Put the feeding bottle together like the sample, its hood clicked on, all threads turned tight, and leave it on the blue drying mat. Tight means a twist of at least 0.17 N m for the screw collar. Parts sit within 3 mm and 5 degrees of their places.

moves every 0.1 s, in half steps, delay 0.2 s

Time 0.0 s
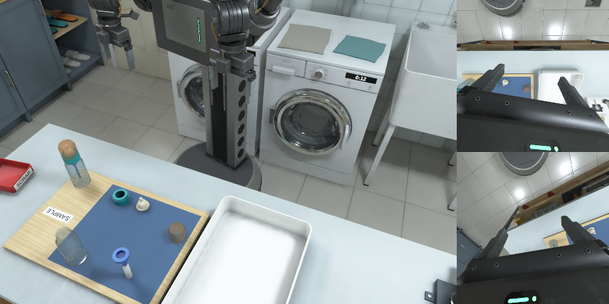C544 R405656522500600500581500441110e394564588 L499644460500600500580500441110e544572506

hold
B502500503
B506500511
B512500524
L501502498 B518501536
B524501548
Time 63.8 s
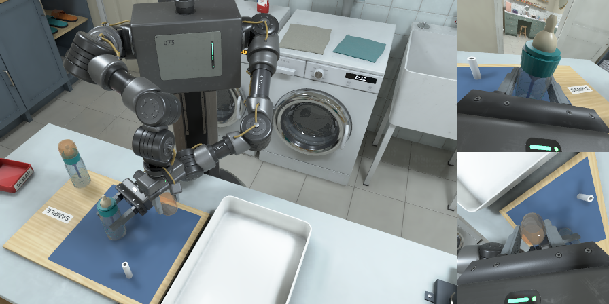C544 R456686398503600497433500426046e414608446 L411707397433517428427500568056e518685467

R408422506497500497500
R394446506
R386482508499500498500
R390516507499500498500
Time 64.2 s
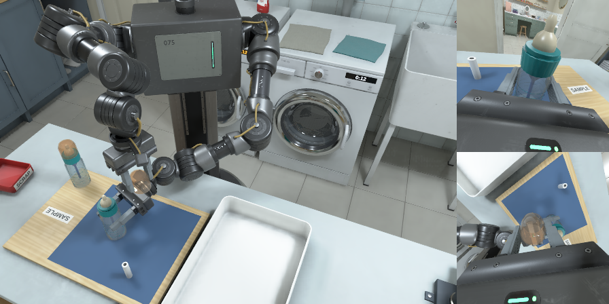C544 R440668399505600496433500426046e400595451 L411707397433517428427500568056e518685467

R408556506498500499500
R431582504498500499500
R457584503
R482568501499500498500
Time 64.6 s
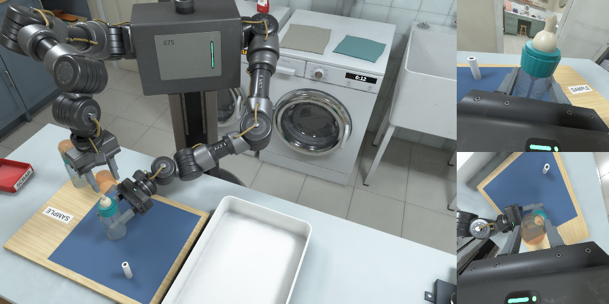C544 R419673401506600494433500426046e378595453 L411707397433518428427501568056e518684467

R494546500 L500500500
R498526501
hold
R500502500
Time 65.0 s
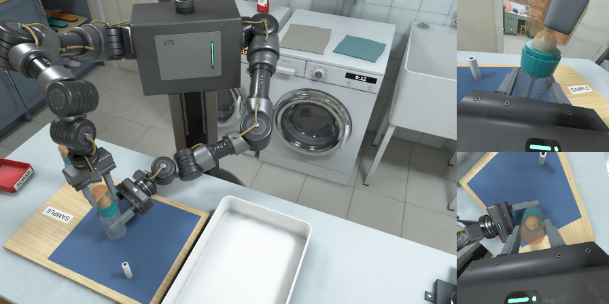C544 R415686401507600494433500426047e370603451 L411707397433518428427500568056e518685467

hold
hold
R500500500
R502500499
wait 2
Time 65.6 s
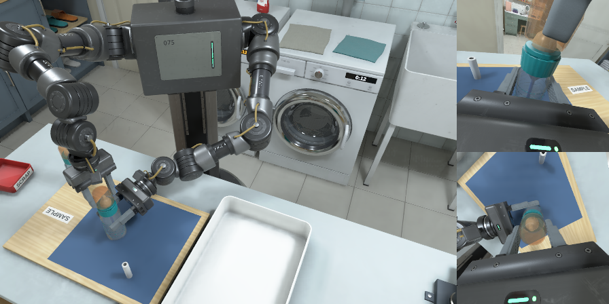C544 R415687401507600494433500426049e370604451 L411707397433518428427501568056e518685467

hold
R498500501498500501504
hold
R500502500499504498500
R499506502501512498500
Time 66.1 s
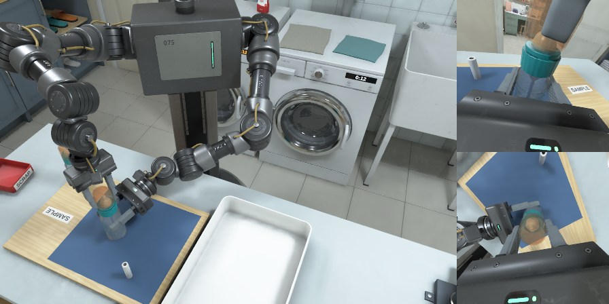C544 R415687401507600494433500426050e370604451 L411707397433518428427501568056e518685467

R497510505502520499500e498502501
R499508502502530499500
R502506499504536499500
R503506497504538499500
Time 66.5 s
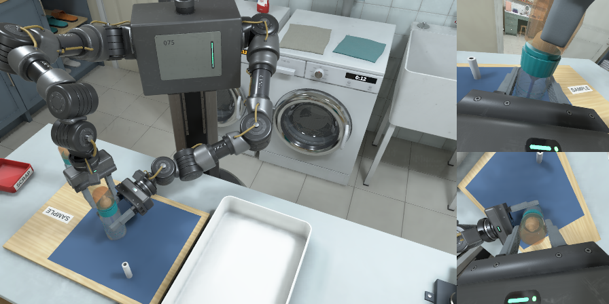C544 R414688402507600493427501431050e369604451 L411707397433518428427501568056e518685467

R503506497504538501500
R503506497505536503500 L500500500
R501506498508534506500
R502504499508534508500
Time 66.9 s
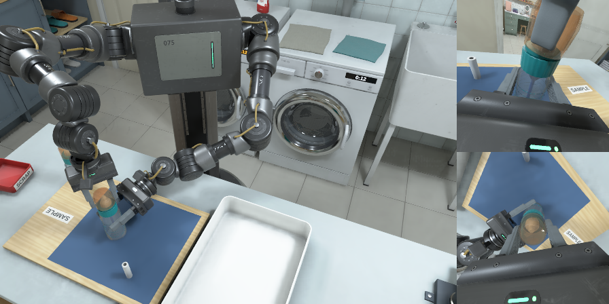C544 R415689401506600494412503453050e370606450 L411707397433518428427500568056e518685467

R500506500506528507500
R500510500503514503500
R498514501
R498520501500500500500
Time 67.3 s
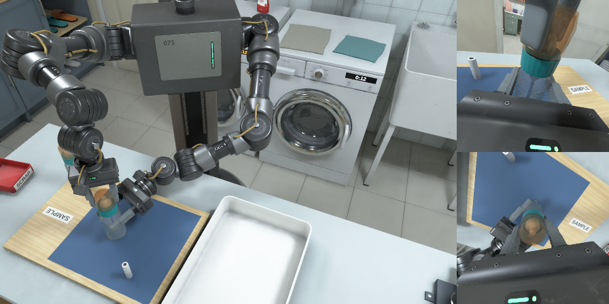C544 R415690401501600499404500473050e375607448 L411707397433517428427500568056e518685467

R500526500
R500528500
R499530498
hold
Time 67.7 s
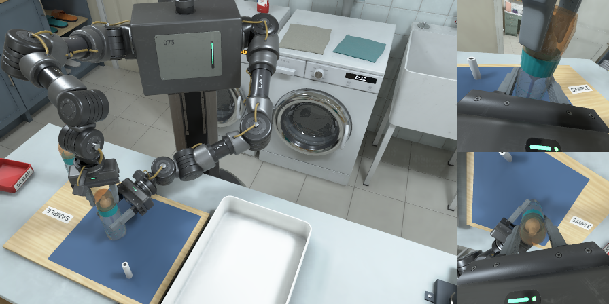C544 R415690402500600499403500477050e376607448 L411707397433517428427501568056e518685467

hold
R498522499
R498514499
R499508498
R499502498
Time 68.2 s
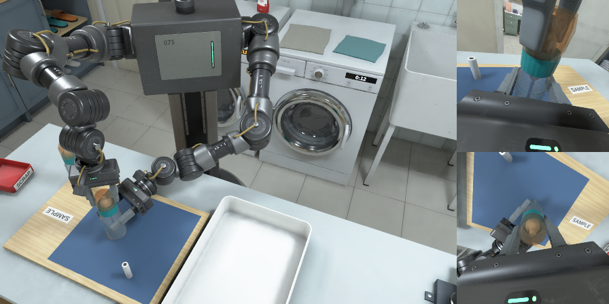C544 R415690402500600499403499477050e376607447 L411707397433517428427501568056e518685467

R500498500
R498496501
hold
L500500500
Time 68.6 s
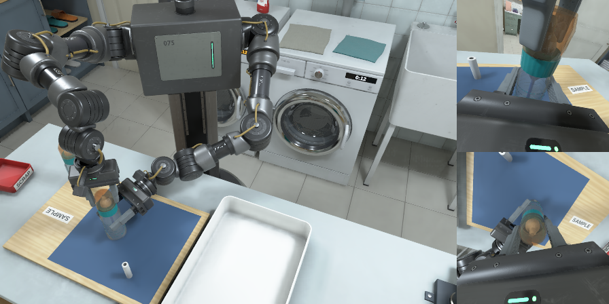C544 R415690401500600499403500477050e376607448 L411707397433518428427500568056e518685467

hold
hold
R500500500
R500502500500500500518 L500502500501500502527
hold
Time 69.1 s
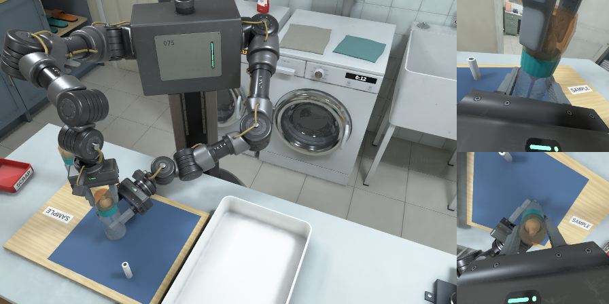C544 R415690401500600499403500477050e376607448 L411707397433518428427501568056e518685467

hold
hold
L500500500500500500500
hold
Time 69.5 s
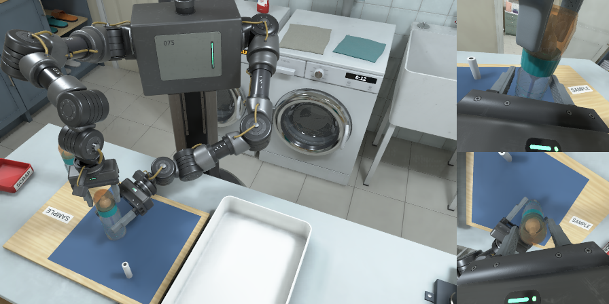C544 R415690401500600499403500477067e376607448 L411707397433517428427500568077e518685467

R500498500 L503498503
R502482499e508478508 L512498513
R502460499e514458515 L526498526
R503438503e513452519 L543492544
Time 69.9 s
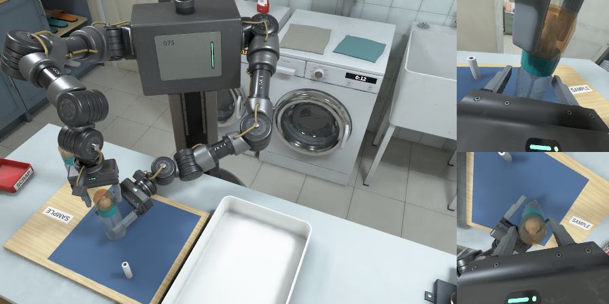C544 R415690401500600499403500477068e376607448 L411707398433517428427500568083e518685467

R502430508e508456521 L557482559
R499452519 L561478566
R496476530 L559476567
R491480544e472470526 L550480555
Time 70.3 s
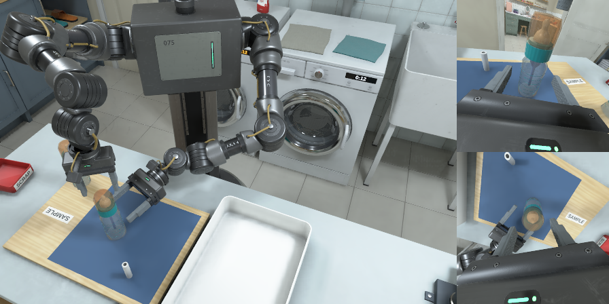C544 R415677402500600499403500477068e378598451 L421705407433517428427500568083e529686467

R490466555e471458537 L538484542
R493452552e474460536 L524490527
R496450540e483468527 L513494517
R496464524e493474521
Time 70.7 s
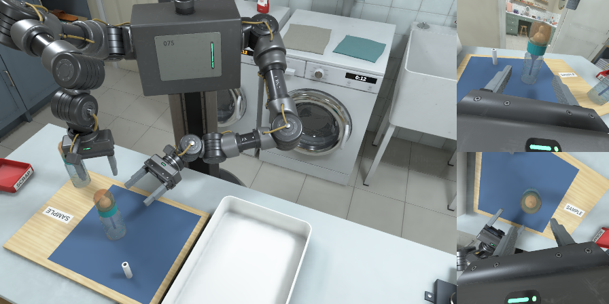C544 R414673410500600499403500477068e373592457 L430702417433518428427500568083e543686469

R497482511e500480515
R499494504
R501496502
hold
